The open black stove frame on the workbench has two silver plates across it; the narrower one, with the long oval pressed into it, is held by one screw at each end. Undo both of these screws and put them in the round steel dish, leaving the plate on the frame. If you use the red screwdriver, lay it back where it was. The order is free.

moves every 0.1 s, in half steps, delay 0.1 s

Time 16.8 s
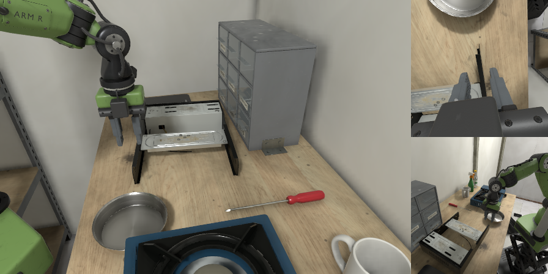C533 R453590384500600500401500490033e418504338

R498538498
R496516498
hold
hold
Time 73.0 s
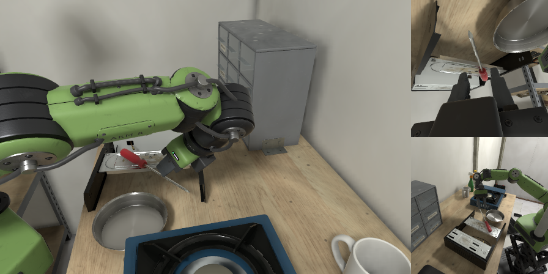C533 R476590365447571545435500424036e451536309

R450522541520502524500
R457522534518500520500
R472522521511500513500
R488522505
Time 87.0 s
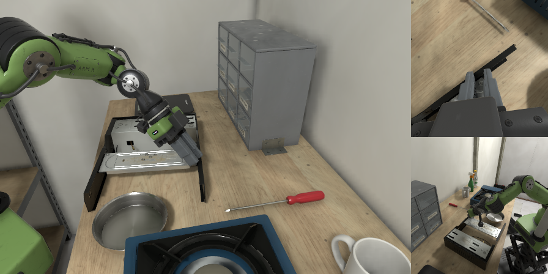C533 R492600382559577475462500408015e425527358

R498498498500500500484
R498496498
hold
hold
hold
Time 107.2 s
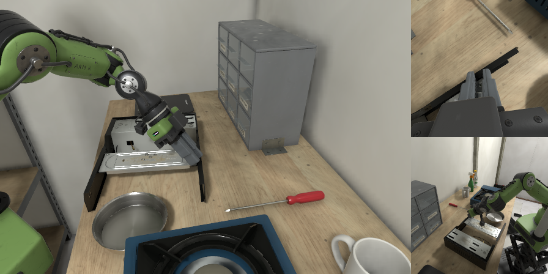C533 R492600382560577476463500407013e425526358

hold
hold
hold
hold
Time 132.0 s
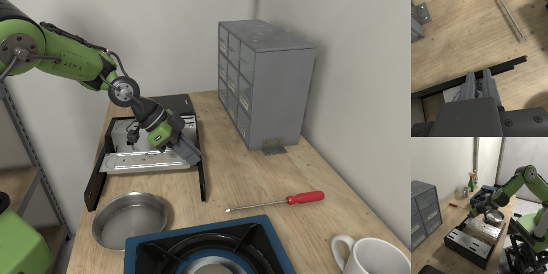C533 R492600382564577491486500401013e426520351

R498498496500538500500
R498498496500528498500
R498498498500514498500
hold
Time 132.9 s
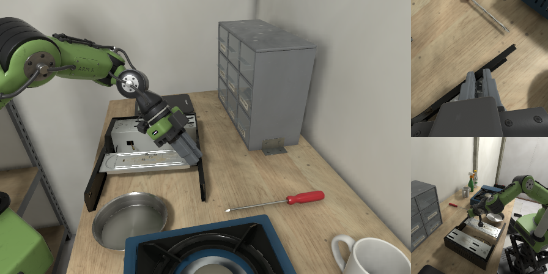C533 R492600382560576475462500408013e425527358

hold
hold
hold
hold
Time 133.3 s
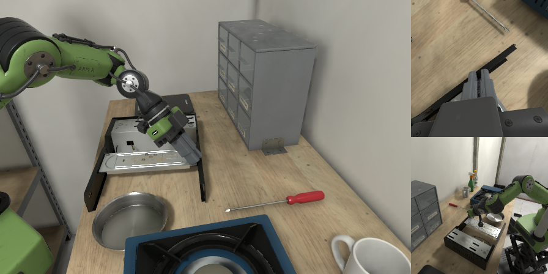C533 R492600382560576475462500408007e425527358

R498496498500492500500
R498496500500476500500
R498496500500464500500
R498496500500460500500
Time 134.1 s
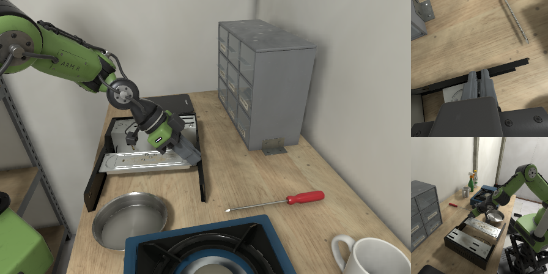C533 R492600383564576504506500400007e428515343

R498496502498462500500
R498496502500460500500
R496496502500460500500
R496496500500462500500
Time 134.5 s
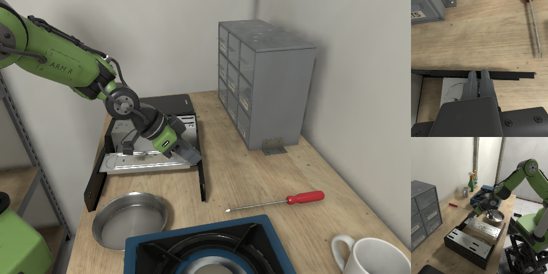C533 R492600384560577522535500406007e430511333

R496496500500462500500e518498454
R496496500500462500500
R496496500500470500500
R498496500
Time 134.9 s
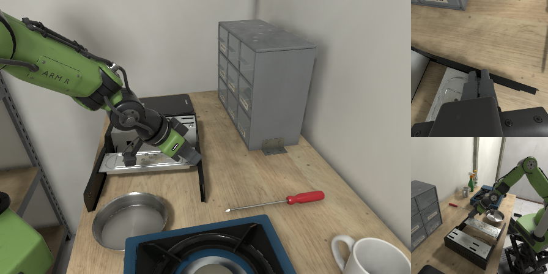C533 R492600384552577538559500419007e433511324

hold
hold
hold
R498496498500500498510
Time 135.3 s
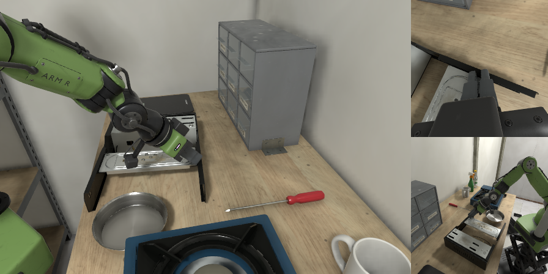C533 R492600384551577538559500420007e433511324

R498496498500500498506
hold
hold
hold
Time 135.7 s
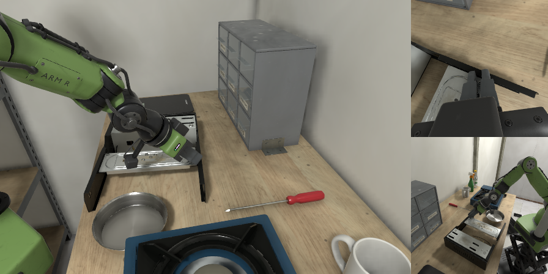C533 R492600384552577538559499420017e433511324

hold
hold
hold
R498498500500508500500
R498498498500524500500
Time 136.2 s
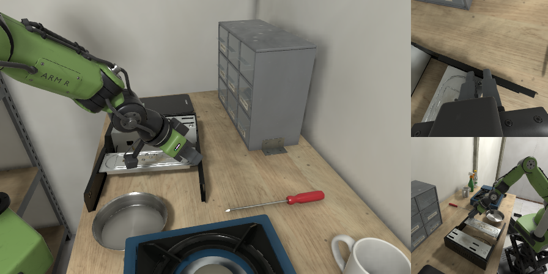C533 R492600384553577537557500418013e432511325

R498498498500536500500
R498498496500540500500
R498498496500538500500
R498496496500538500500
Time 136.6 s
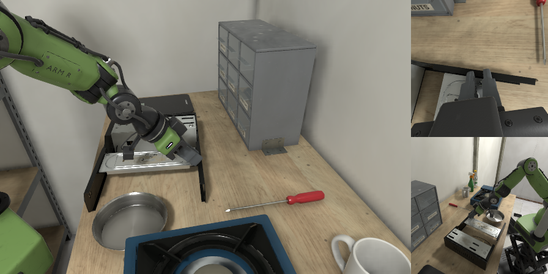C533 R492600383560577521533500406013e430512333

R500496496500540500500
R500498496500540498500
R498498496500540498500
R498496496500538500500
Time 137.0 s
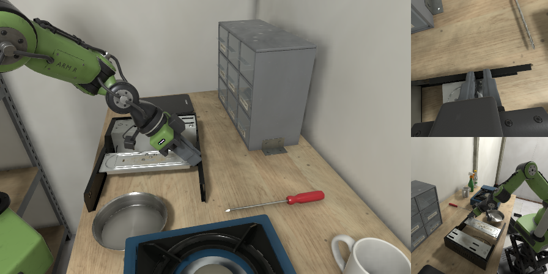C533 R492600383564577502504500400013e428515343

R498496496498538500500
R497498494498540500500
R498498496500540498500
R498498496500538498500
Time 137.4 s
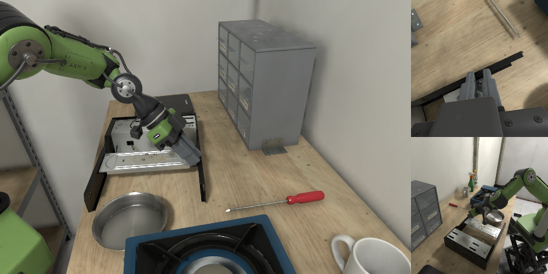C533 R492600382562577483474500403013e426522353

R498498496500530500500
hold
hold
hold
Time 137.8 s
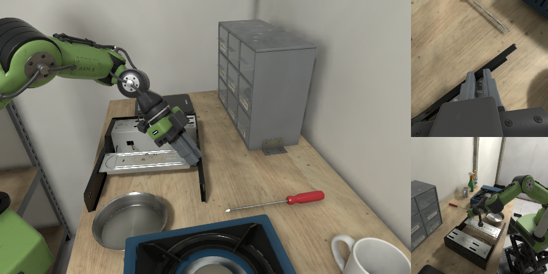C533 R492600382559577475462500408013e425527358

R498496498
R498496498500500500487
hold
R498498498
hold
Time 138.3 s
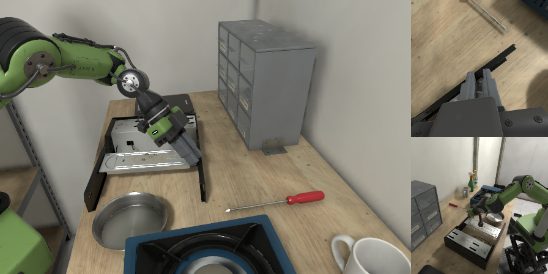C533 R492600382559577475462500408013e425527358

hold
hold
R498498498500498498500
R500498500500484498500
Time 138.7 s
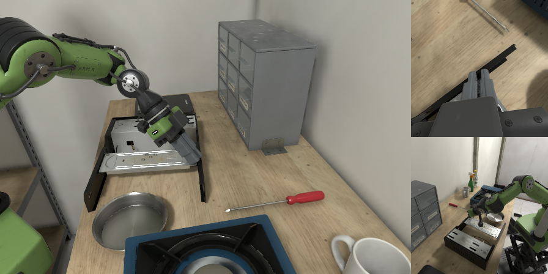C533 R492600382559577475462500408007e425526358

R498498500500468500500
R498498500500462502500
R498498500500462502500
R498498502500462500500
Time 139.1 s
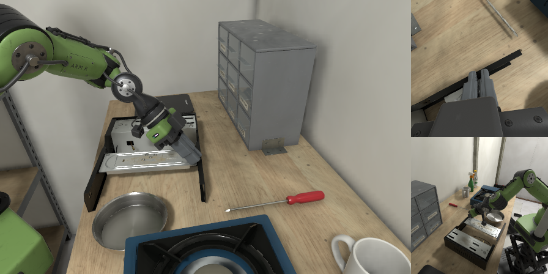C533 R492600382564577490484500401007e427519349

R498498502498462500500
R498498502498462500500
R498498502500462500500
R496498502500462500500
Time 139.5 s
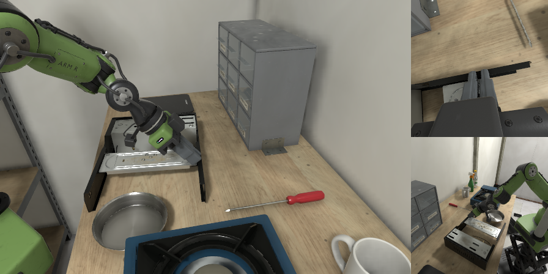C533 R492600383564576508513500401007e428513339

R496498500498462500500
R496498500498460500500
R496498500500462500500
R496498500500462500500
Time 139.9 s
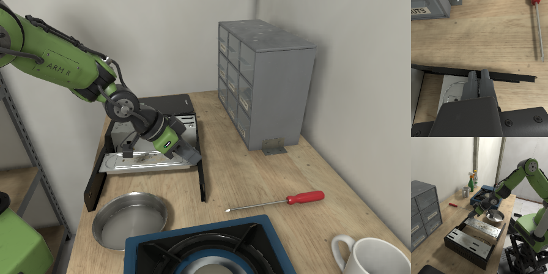C533 R492600384559576527542500409007e430510330

R496498500498464500500e518502458
R498498500498478500500
hold
R500498500500500500500
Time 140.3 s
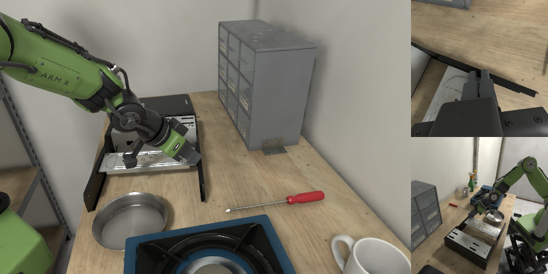C533 R492600384552577538560500420007e433511324

hold
R498498498500500500510
R498498498500500500506
hold
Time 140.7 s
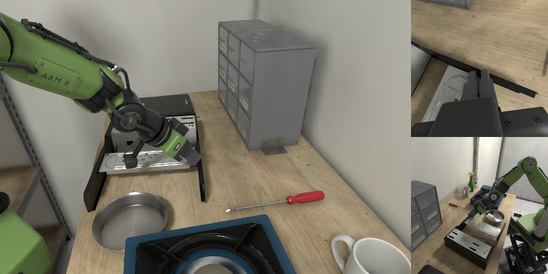C533 R492600384552577538560500420007e433511324

hold
hold
R498496500
R498496500500504498500
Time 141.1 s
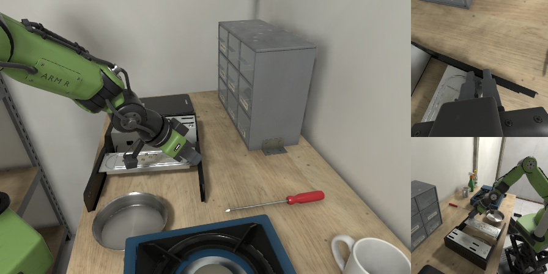C533 R492600384551577538560500420013e433511324

R500496498500516498500
R500498498500530500500
R498498498500538500500
R498498496500540500500
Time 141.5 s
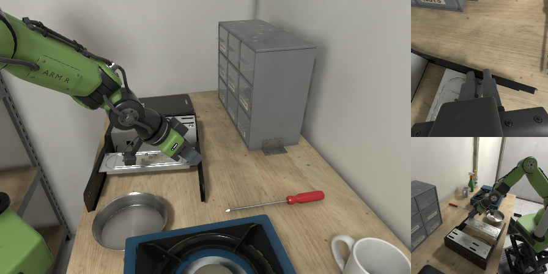C533 R492600384557577530547500412013e431511330

R498496496500540500500
R498496496500540500500
R498498496500540500500
R498498496500538498500
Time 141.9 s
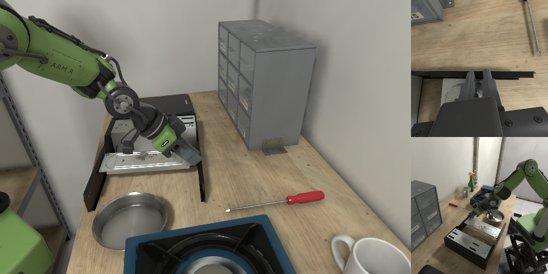C533 R492600383563577512518500402013e429514340

R498498496500538498500
R497498494500540500500
R498496496500540500500
R498498496498538500500
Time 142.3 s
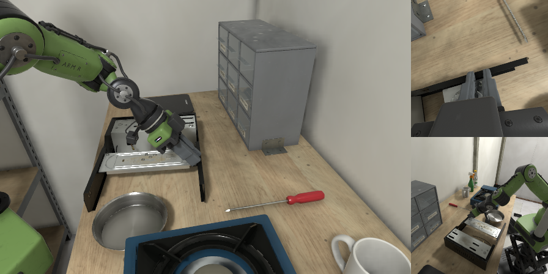C533 R492600382564577493489500401013e427519349

R497498494498538500500
R498498496500536498500
R498498498500522498500
hold
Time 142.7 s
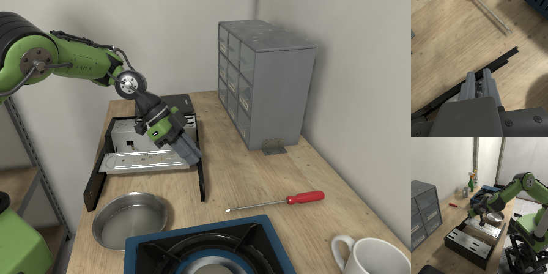C533 R492600382560577476463500407013e425527358

hold
hold
hold
R498498498500500500487
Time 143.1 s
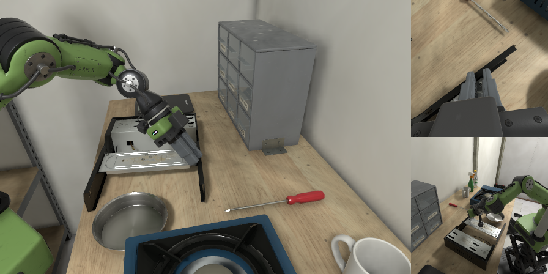C533 R492600382560576475462500408013e425527358

hold
hold
R498496498
hold
hold
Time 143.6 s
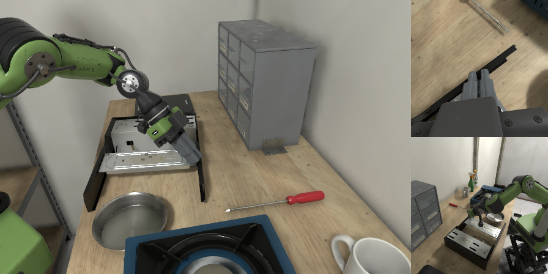C533 R492600382559577475462500408007e425527358

R498496498500492500500
R498496500500476500500
R498496502500464500500
R498496502500462500500
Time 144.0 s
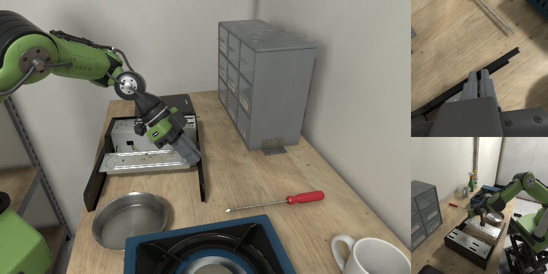C533 R492600382563576485477500403007e426522353

R498496502500462500500
R498496502500462500500
R498496500500460500500
R496496500500460500500
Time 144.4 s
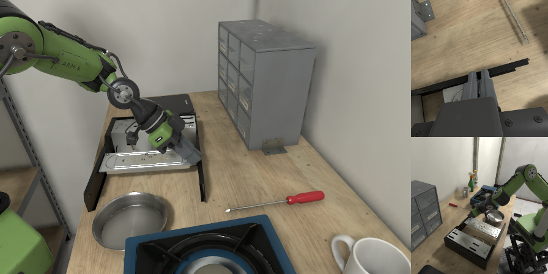C533 R492600383564576504506500400007e428515343

R496496500500462500500
R498496502500462500500
R498496502500462500500
R496496502500462500500
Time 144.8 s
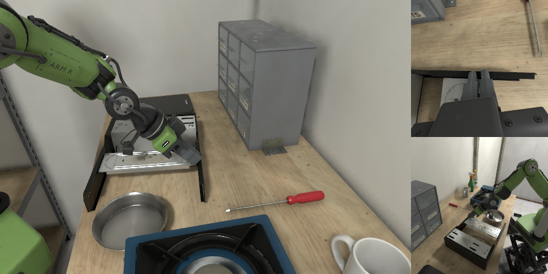C533 R492600384560577523535500406007e430511333

R496496500500462500500
R496496500500462498500
R496496500500470498500
R498496500
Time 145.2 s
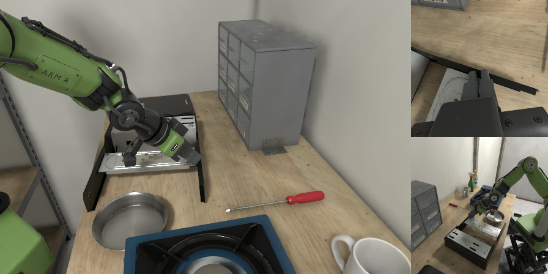C533 R492600384552576538558500419007e432510325

hold
hold
R498496498500500500510
R498496498500500500506
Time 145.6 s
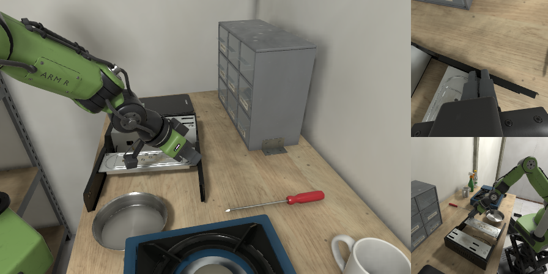C533 R492600384552577538559500420007e432510324

hold
hold
R498498498500502500500
R498498498500516500500
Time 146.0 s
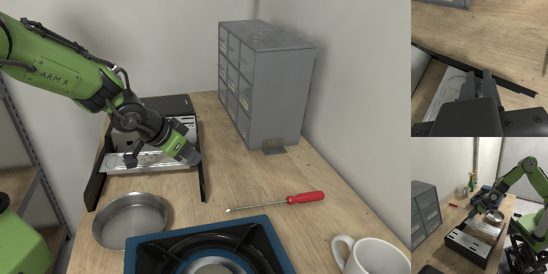C533 R492600384552577538559500419013e432510325

R498498498500532500500
R498498498500538500500
R500498496500538500500
R499498494500540500500
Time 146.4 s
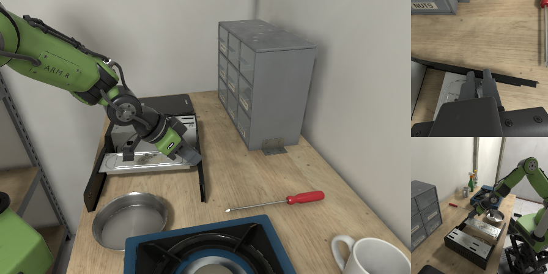C533 R492600383560577524537501407013e430511332

R500496496500540498500
R498496496498540498500
R498498496498540500500
R498498496500538500500
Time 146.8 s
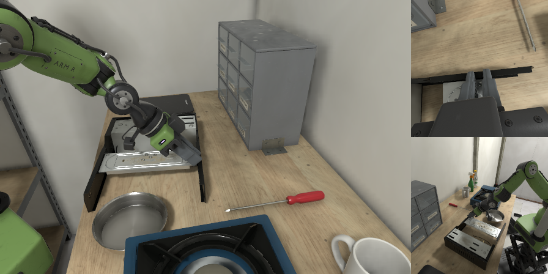C533 R492600383564577505507500400013e428515342

R498498496500538500500
R497498494500538500500
R496498496500540500500
R498498496498540498500
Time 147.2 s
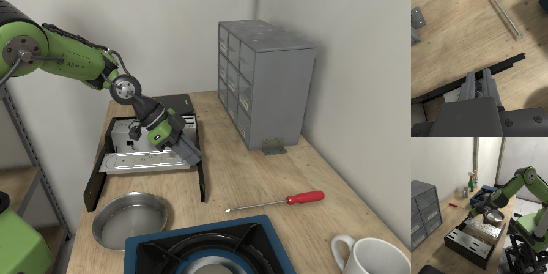C533 R492600382562577486478500402013e426521352

R498498496498536498500
R498498496500522500500
hold
hold
